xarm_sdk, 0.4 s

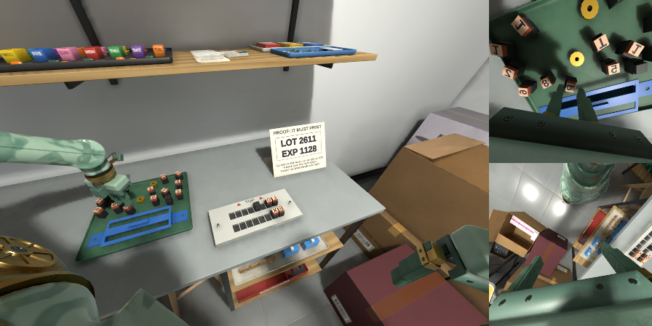R 328 -199 1057, -1 0 -100, 0 100 0, 110. L 289 572 871, 0 0 -100, 26 -97 0, 26. Base. Head 26 40. Camera 158 37 1344, 69 33 -64, 43 -90 0
right.set_servo_cartesian([328.4, -199.1, 1057.2, -179.9, -0.4, -180.0])
right.set_gripper_position(850)
left.set_servo_cartesian([288.8, 571.7, 871.0, -179.8, 0.1, 14.9])
left.set_gripper_position(199)
base.move(0.0, 0.0, 0.0)
head.move(25.7, 40.1)

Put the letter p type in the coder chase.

right.set_servo_cartesian([328.4, -199.1, 1057.3, -179.9, -0.4, -180.0])
left.set_servo_cartesian([288.1, 571.9, 863.4, -179.7, 0.1, 14.8])
base.move(0.1, -0.1, 0.0)
head.move(25.6, 40.1)
